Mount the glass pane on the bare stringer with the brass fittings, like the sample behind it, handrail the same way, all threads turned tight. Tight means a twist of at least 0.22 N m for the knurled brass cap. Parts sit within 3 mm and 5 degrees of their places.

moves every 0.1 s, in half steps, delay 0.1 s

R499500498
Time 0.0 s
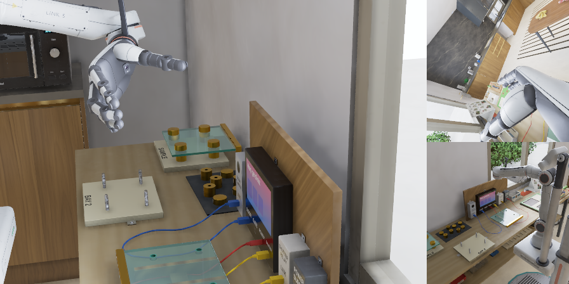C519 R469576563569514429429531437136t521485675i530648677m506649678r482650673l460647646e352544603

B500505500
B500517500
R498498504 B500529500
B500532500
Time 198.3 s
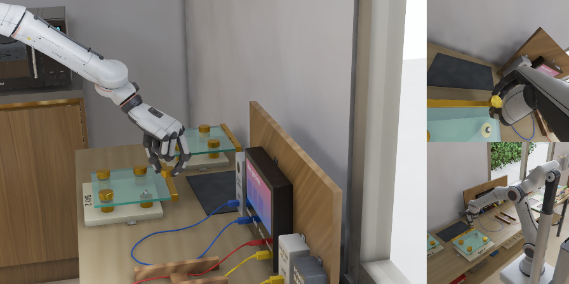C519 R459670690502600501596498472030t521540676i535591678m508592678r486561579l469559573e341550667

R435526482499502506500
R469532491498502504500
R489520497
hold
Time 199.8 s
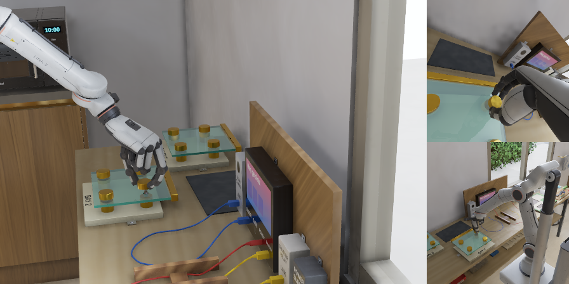C519 R449678688499600500596501470030t521540676i535591678m508592678r486561579l469559573e340549667

R499510498499506498500
R498506497500516500500
R496502493500528500500t502531490i496483495m500483493
R493502493500538500500
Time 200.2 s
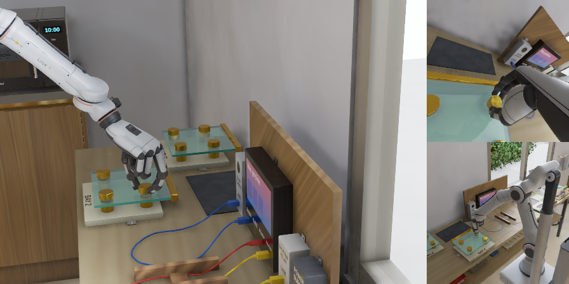C519 R449680688500600501593500463030t522541676i535591678m508592678r486561579l469559573e342550669

R492502498498544501500
R492502503498548501500
R496502500498550501500
R500502500500550500500
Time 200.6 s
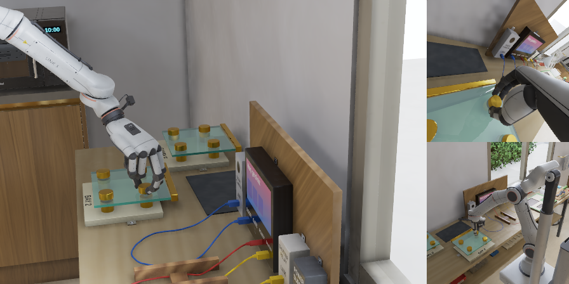C519 R449680688501600500575500434030t523541676i534592678m508592678r486561579l469559573e346553673

R499502498501550502500
R495502496499548503500
R495502496498550501500
R493502497498548501500
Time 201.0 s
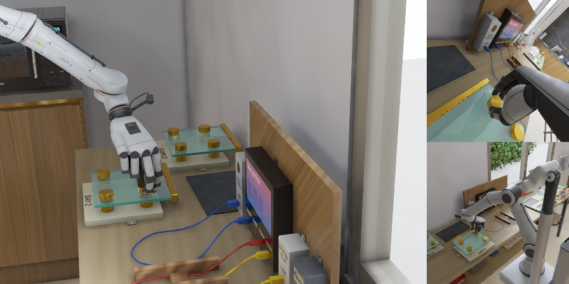C519 R450680688501600501546500411030t522541676i534592678m508592678r486561579l469559573e353558678

R493502497501544502500t500531489m500484493
R493502497501536502500
R493502497499526503500
R494500499499516503500
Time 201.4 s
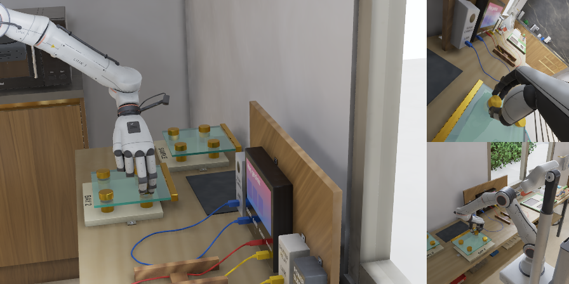C519 R450680688501600501518500402030t522540676i534592678m509591678r486561579l469559573e359562681

R493498497
R493494497500502500500
R493490497
R493488497
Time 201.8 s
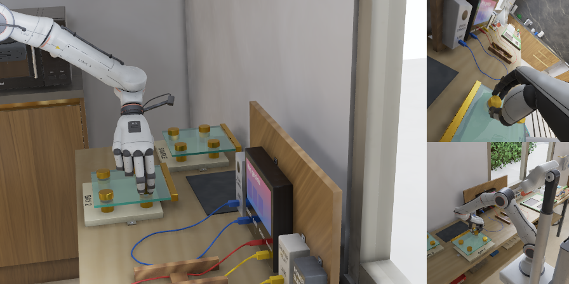C519 R450680688501600500514500401030t522540676i534592678m509591678r486561579l469559573e359563681

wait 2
R494494499t499516496i498491497m500492497
R494496499t499500500i500499500m500499500
R494496499t500499500i500501500m500501500
R495498496t500499500i500502500m500501500
R499498494500496500500t500499500i500502500m500502500
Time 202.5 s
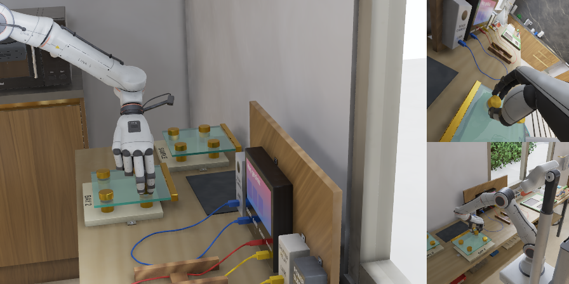C519 R449680688501600500513500401034t522538677i534594679m509593678r486561579l469559573e359563681

R500500488500492500500t500498500i500502500m500503500
R504500483498490501500t499493500i500508500m500508500r500498505l501498503
R508502479498490501500t499490499i499510500m500511500l501496505
R525502475t498492499r500497510l501497508
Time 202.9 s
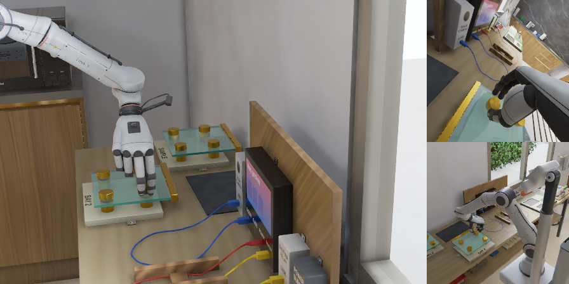C519 R450680686500600500519500402048t522530677i534599678m509599678r486560582l469558574e359562680

R540500473500498500500t499496499l500499505
R535498462r500500505l500500503
R515498448t501507500r500500503l501500502
R486498447t499511500r500500503l501500502
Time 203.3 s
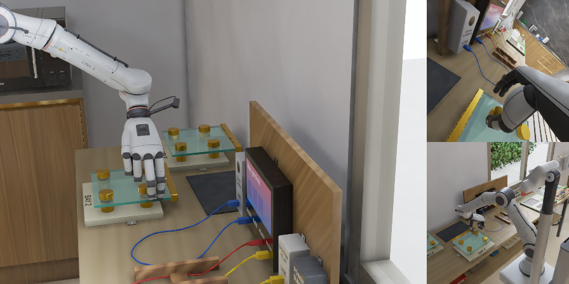C519 R457681680500600500521500402068t524515677i533605678m509605678r486558590l469556581e362564677

R463498455t494515499l501500503
R445500480500498500500t489512499r500499502
R440502506t486503500l500500502
R456502535t487494501
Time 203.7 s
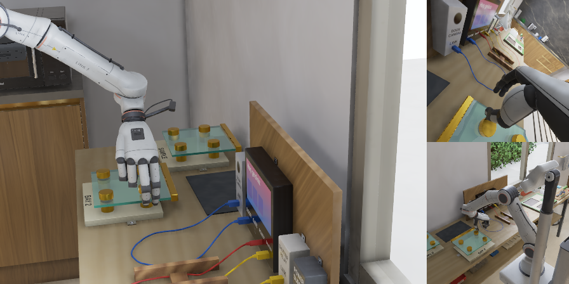C519 R450680673501600500520500402045t526539675i533605678m509605678r486557593l470555584e356559674

R480502550t491490502
R508502551t496487502
R533500541t501488502
R547498515t506492501
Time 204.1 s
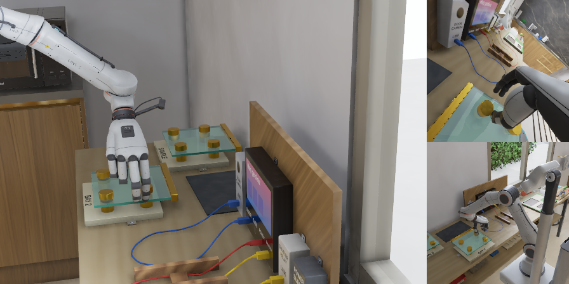C519 R448681682500600499521499402056t511528676i533605678m509605678r486557594l470555585e358561678

R550498490t509497501
R537498465t510503500
R516498450t508509500
R488498446t504514499
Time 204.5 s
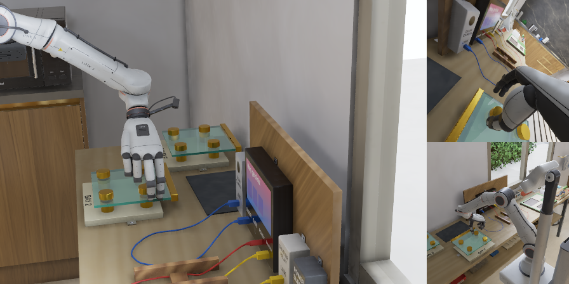C519 R457681680500600500521500402070t523514677i533605678m509605678r486557594l470555585e362564677

R463500455t498516499
R447500479t492513498
R441500504t489507499
R456500535t486496500
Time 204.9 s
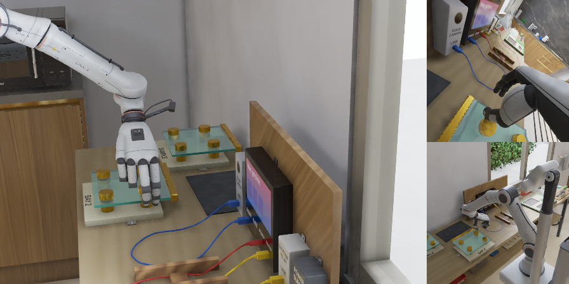C519 R451681673501600500520500402045t530539675i533605678m509605678r486557594l470555585e356559674

R478502551t489490502
R508504554t492484503
R534502543t499483503
R548500517t505487502
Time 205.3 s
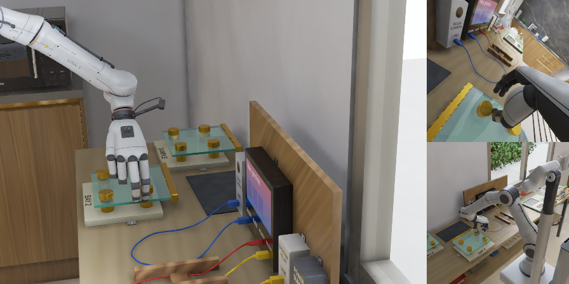C519 R448681682500600500521500402053t510531675i533605678m509605678r486557594l470555585e357561678

R551500492t509495501
R537500465t510501501
R518498449t509507500
R488498446t504513500
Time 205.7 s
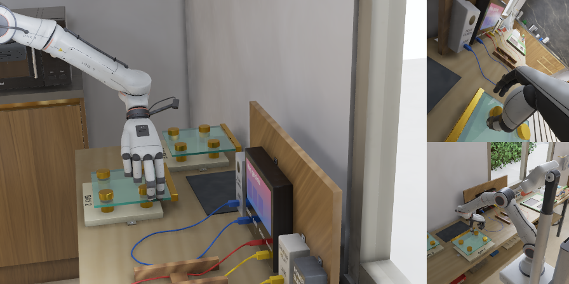C519 R457681680500600500521500402071t523513677i533605678m509605678r486557594l470555585e362564677

R463498455t498516499
R447500479t493515499
R439502505t485506499
R456502535t487496500
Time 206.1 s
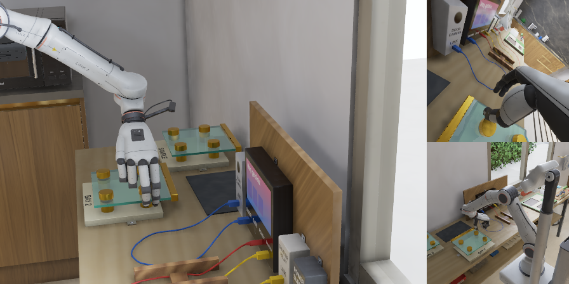C519 R451681672501600500520500402045t531539675i533605678m509605678r486557594l470555585e356559674

R478502551t488490501
R508502554t494485502
R534502543t500484502
R548500517t506489502
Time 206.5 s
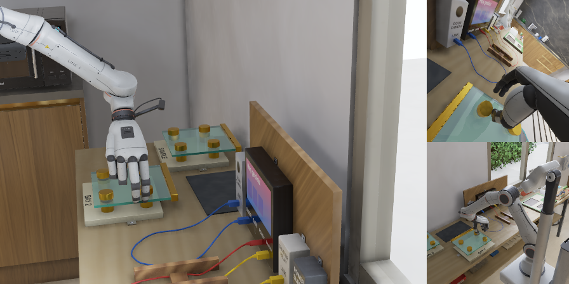C519 R448681682500600500521500402054t511530675i533605678m509605678r486557594l470555585e358561679

R550498490t509495501
R541498463t510502501
R524498445t508508500
R494498433t504513500
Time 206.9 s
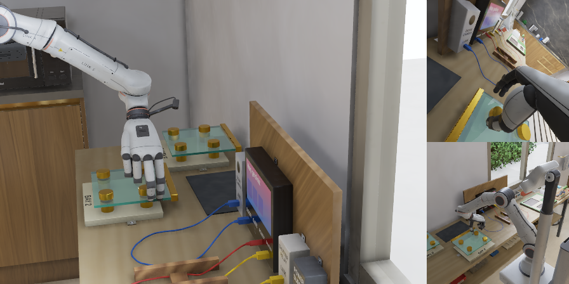C519 R457681680500600500521500402070t523514677i533605678m509605678r486557594l470555585e363564677

R468498433t498514499
R468500456t493510499
R486498485t495505500
Rt497500500
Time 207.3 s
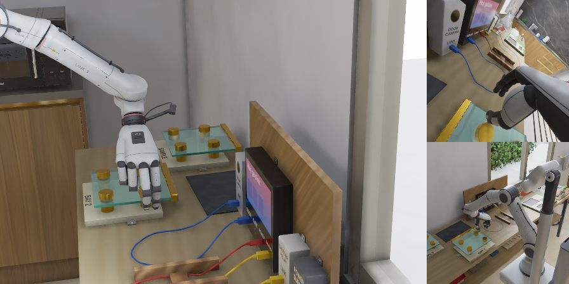C519 R454681669501600500521500402054t523529676i533605678m509605678r486557594l470555585e359560673

hold
R491500501t499497500
R461498510
R438498525t500499500
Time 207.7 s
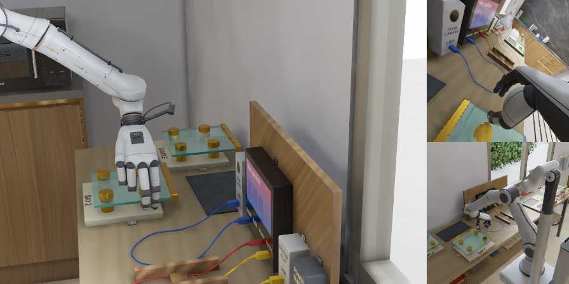C519 R452682669500600500521500402056t521528677i533605678m509605678r486557594l470555585e357559673

R452498548
R489500566
R523500559
R542498537
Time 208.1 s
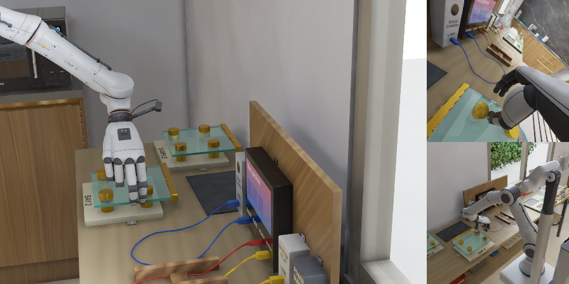C519 R445682680501600499521499402056t519528676i533605678m509605678r486557594l470555585e356559678

R551498510t504501501
R554498488t506504500
R543498464t507508500
R528498443t505512499
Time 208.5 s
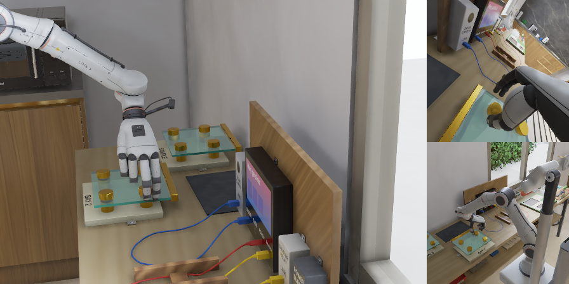C519 R455682682500600500522500402066t521518677i533605678m509605678r486557594l470555585e362564678

R494498430t500514499
R463498433t496511499
R434498470t494505499
R426498510t497498500
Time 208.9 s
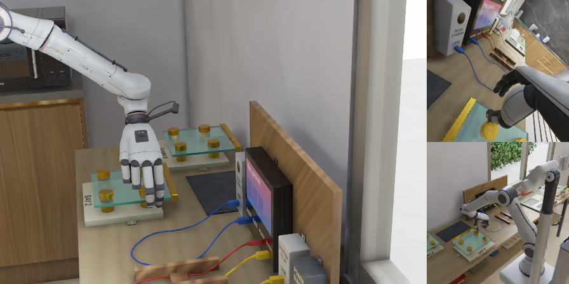C519 R453682669500600500521500402051t524533676i533605678m509605678r486557594l470555585e357559673

R454498547t498495501
R491498565t499495501
R523500559
R543500539t501498500
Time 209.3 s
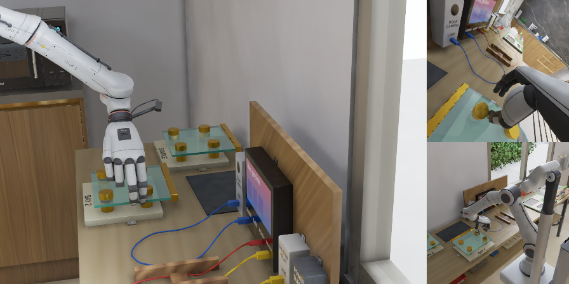C519 R445681680501600500521499402055t519529677i533605678m509605678r486557594l470555585e356559678

R554498511t504499500
R556498491502498499500t507503500
R550498478502490499500t508508499
R536498478500474500500t505512499
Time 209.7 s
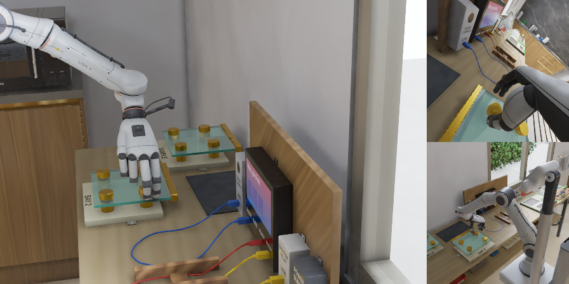C519 R456682683500600500523500403065t521519677i533605678m509605678r486557594l470555585e362564679

R495498503500448500500t502511499
R455498530502426499500t499507499
R444498535501414497500t494502500
R455500523499418498500t490499500
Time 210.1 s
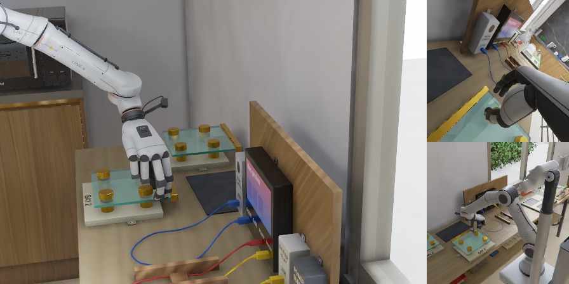C519 R454681686500600500561500421053t533530676i533605678m509605678r486557594l470555585e350555674

R479500508500448500500t489501500
R494500501t496498500
Rt498497501
hold
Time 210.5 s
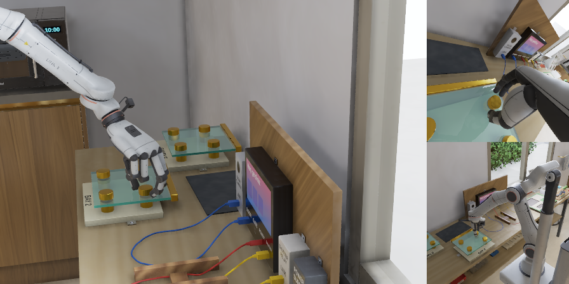C519 R449682688500600499583499444053t521530676i533605678m509605678r486557594l470555585e345552672

Rt501498500
hold
R502500499t500498500
Rt500499500
hold
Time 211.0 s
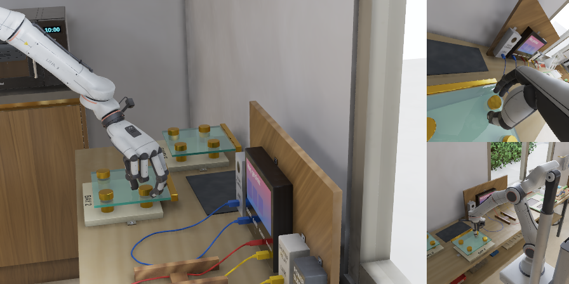C519 R450682688500600499583499443056t521528677i533605678m509605678r486557594l470555585e345552672

hold
R499500498500464500500t500505500i500494500m500494500
R499500498500434500500
R495500496502450499500t500505500i500494500m500494500
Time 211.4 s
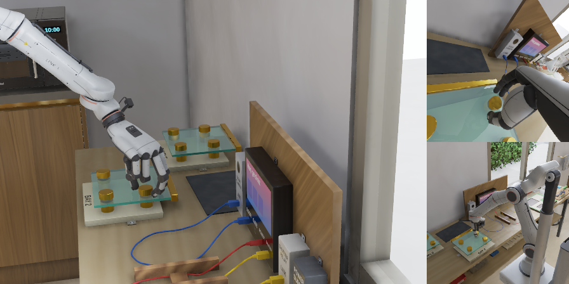C519 R450682688500600499591499459051t522530677i533602678m509602678r486557594l470555585e343551669

Rt500504500i500494500m500494500
Rt500504500i500494500m500494500
R499500498500500500500t500504500i500494500m500494500
Rt500505500i500494500m500494500
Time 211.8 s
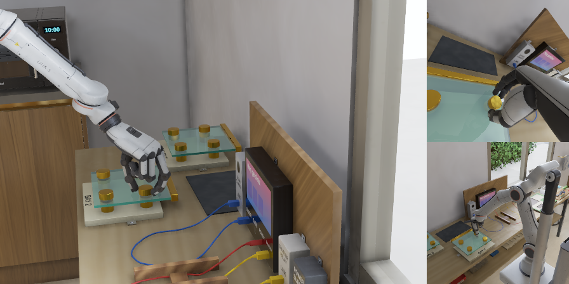C519 R450682688501600500596499473039t522534677i533594678m509595678r486557594l470555585e342550667

Rt500505500i500494500m500494500
Rt500501500i500498500m500499500
Rt501512497i499493498m500494497r500501498l501500498
R496500498500506500500t502525493i498488496m500489495r500500496l501501496
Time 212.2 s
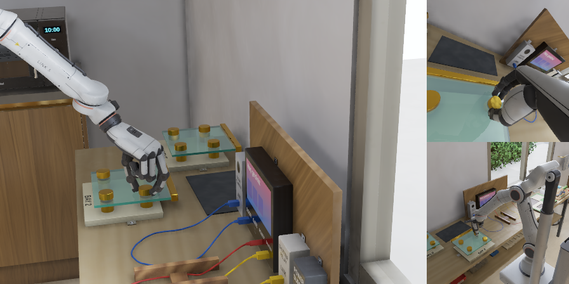C519 R450682688501600500596499473033t522537677i534591679m509591678r486557593l470555584e342550667

R496500498500514500500t503534489i498483494m499484493r500500496
R499500498500526500500r500500496l501501496
R499498498500538500500t503533489i497482494m499483493r500500496l501501497
R499498498498550501500r500500496l501501497
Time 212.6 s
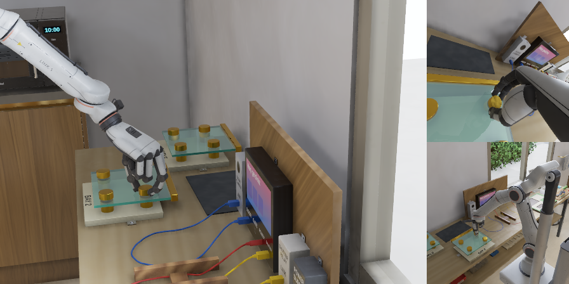C519 R450682688501600500589499455030t522539676i534590678m508590678r486557588l470557579e343551670

R499498498498558501500r500501496l500501497
R499498498500560500500r500501496l500500497
R499498498500562500500r499501496l500501497
R499498498498562501500
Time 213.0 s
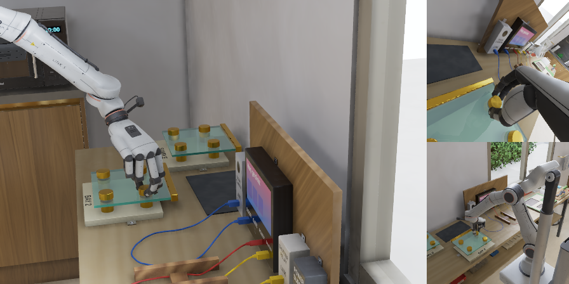C519 R450682688501600501561500420030t522539676i534590678m508590678r486558583l470558575e350555676

R499498498498562501500r499501497l500501497
R499498498498560501500
R499498498498556501500
R499498498501546502500r500502499l500501499
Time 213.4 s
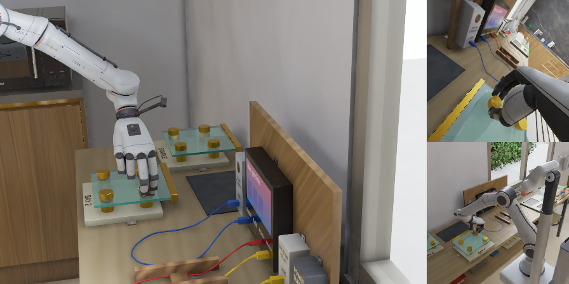C519 R450682688501600500519500402030t522539676i534590678m508590678r486558580l469559573e359562681

R499498498501536502500
R499498498498524501500
R499498498498514501500r500502499
hold
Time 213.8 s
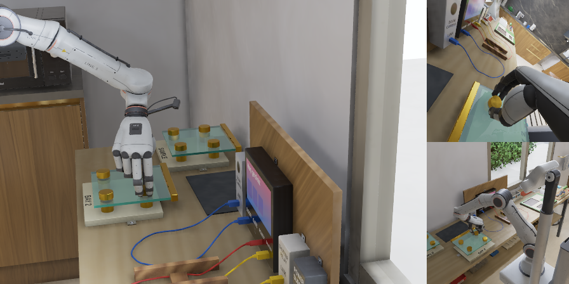C519 R450682688500600500499500400030t521539676i534590678m508590678r486560580l469560572e363566682

hold
R498498497500500500500
hold
R499498498500504500500
R499498498500512500500
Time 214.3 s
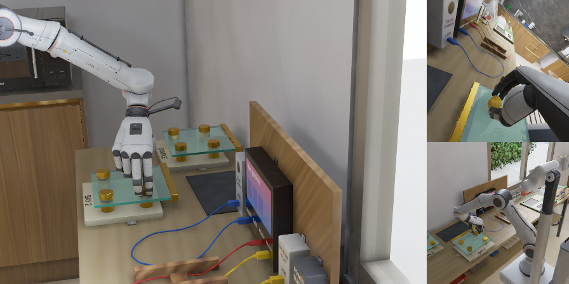C519 R450682688500600500498500400030t521539676i534590678m508590678r486561579l469560572e364567682

R499498498500524500500
R499498498500538500500
R499496498500550500500
R499496498500560500500
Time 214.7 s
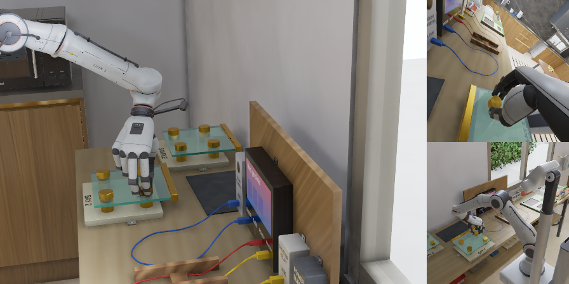C519 R450682688501600500472500404030t521539676i534590678m508590678r486561579l469560572e369572683

R497496499500566500500
R497496499501568502500
R497498499501562502500
R497498499502552499500
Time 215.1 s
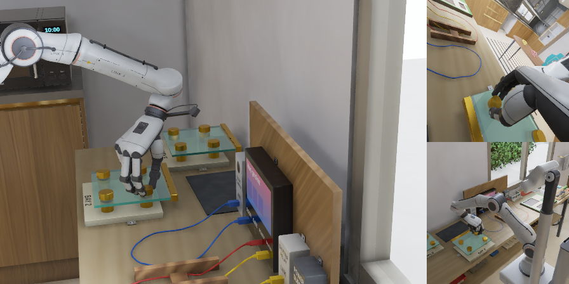C519 R450682688500600499430500429029t520539676i534590678m508590678r486561579l469560572e378581682

R497496499502536499500
R497496499501522502500
R499496498501510502500
R499496498502504499500
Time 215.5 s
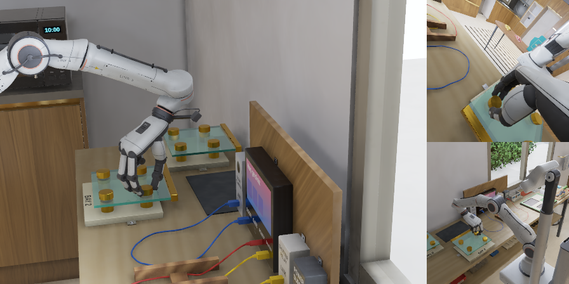C519 R450682688500600499418500443030t521539676i534590678m508590678r486561579l469560572e381585680

hold
R497496499500500500500
hold
hold
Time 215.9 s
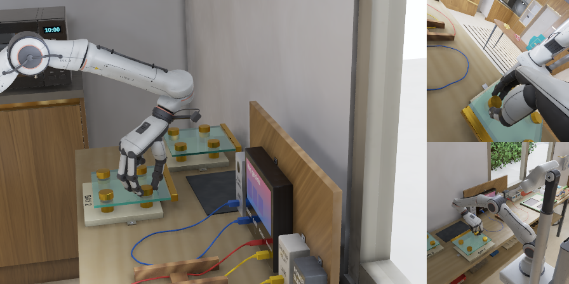C519 R450682688500600500418500443030t521539676i534590678m508590678r486561579l469560572e381584680

R499498498t502517496i498491498m500492497
R499500498t499500500i500499500m500499500
Rt500499500i500501500m500501500
R497498499t500499500i500501500m500501500
R497498499500494500500t500499500i500502500m500502500
R497498499500486500500t500498500i500502500m500502500
R499498498500474500500t500492499i500510499m500510499r500498505l501498504
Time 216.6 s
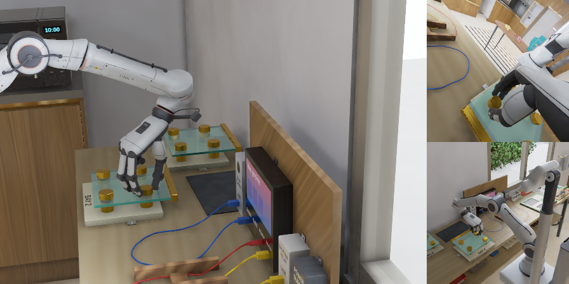C519 R449682688500600500420500439036t521536677i534593679m508593679r486561579l469560572e380584681

R499498498500462500500t500489499i499510499m501510499l500499505
R497498499500450500500t500494500r500497510l501497508
R497498499500442500500t500500501r500499506l500499505
R497496499500440500500r500500505l500500504
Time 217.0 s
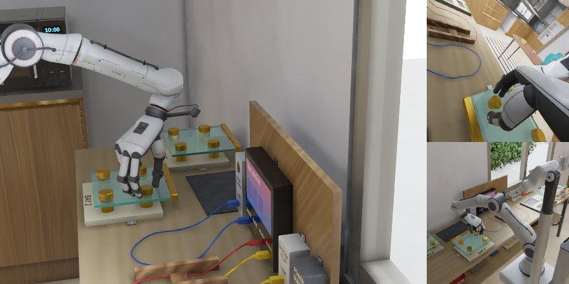C519 R450682688500600500447500415054t521528676i533603678m509603678r486558588l469557580e374577683

R498496497500438500500r500500503l500500502
R498498497499438498500r500500503l501500502
R499498498499438498500
R497498499500438500500r500499502l501499502
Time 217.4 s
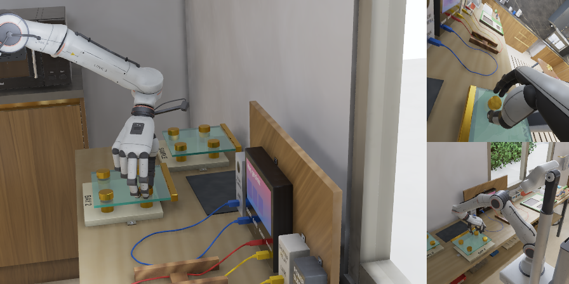C519 R450682688500600500492500400052t522530677i533603678m509603678r486558592l469557582e365568682

R497498499500438500500
R498498497499436498500r500499502
R498498497499438498500l500499501
R499498498499438498500
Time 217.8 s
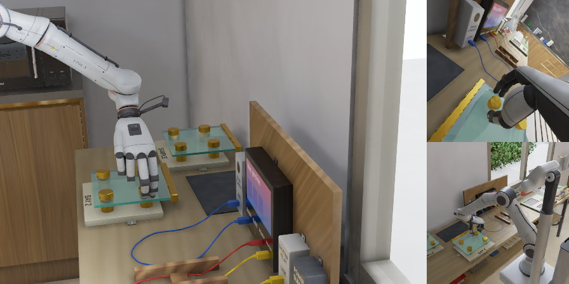C519 R450682688500600500539500408052t522530677i533603678m509603678r486557594l470556584e355559679

R499498498500438500500
R496498498500438500500
R498498497502438499500
R498500497501440497500
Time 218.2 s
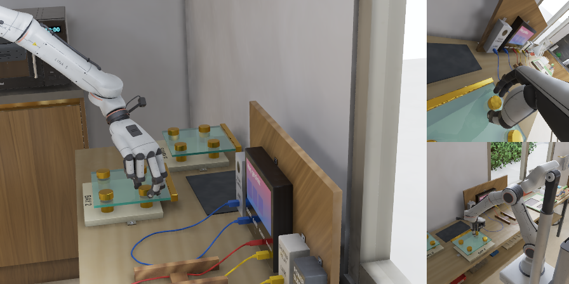C519 R450682688499600499577500436052t522530677i533603678m509603678r486557594l469555584e347553673

R498498497501444497500
R496500498502454499500
R498500497502464499500t499499499
R498498497502476499500
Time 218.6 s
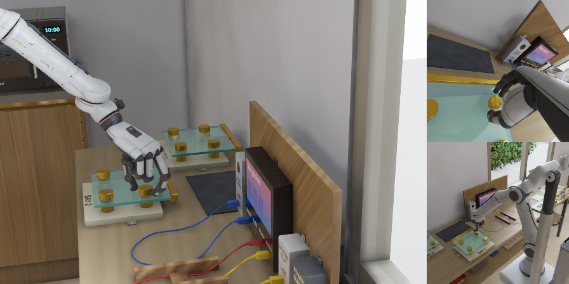C519 R450682688500600500595500468052t522530677i533603678m509603678r486557594l469555584e342551668

R500498496502488499500
R501498497t499500500
R501498497500500500500
R499498498t500501501
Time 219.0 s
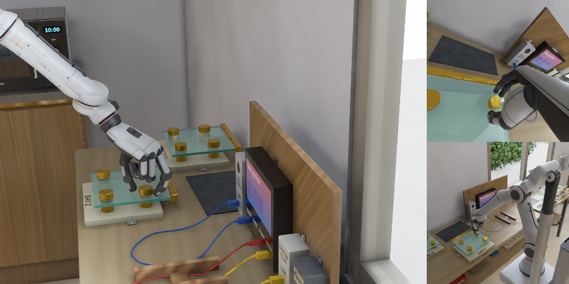C519 R450682688500600500596500473053t521529676i533603678m509603678r486557594l469555584e342550667

hold
Rt501501500i500499500m500498500
Rt501505500i500497500m500496500
R498498501m500496500
Rt500504500i500497500m500496500
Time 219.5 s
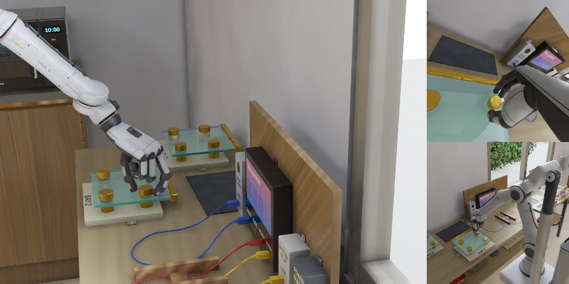C519 R450682688500600500596500473046t522533677i533601678m509600678r486557594l469555584e342550667

Rt500504500i500497500m500496500
Rt500504500i500497500m500496500
Ri500497500m500496500
Rt500504500i500497500m500496500
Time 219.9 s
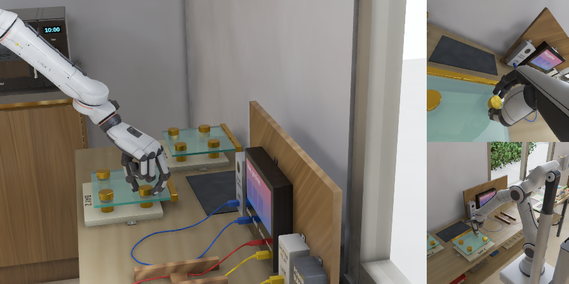C519 R450682688500600500596500473038t522537677i533598678m509595678r486557594l469555584e342550667

Rt500499500i500497500m500496500
Ri500497500m500501500
Ri500497501m500501500
R499498498500506500500i500497501
R499498498500514500500i500496500
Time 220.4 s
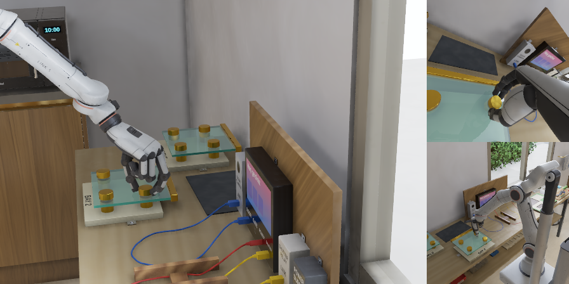C519 R450682688500600500596500471037t522536677i533593678m509595678r486557594l469555584e342550668

R499498498500524500500t500502500i500499500m500499500
R497498499499534498500t501512497i500494498m500495498r500500498l501501498
R497498499499544498500t502524493i499489496m500489496r500500496l501501496
R499500498500548500500t503533489i498483494m499485494r500500496
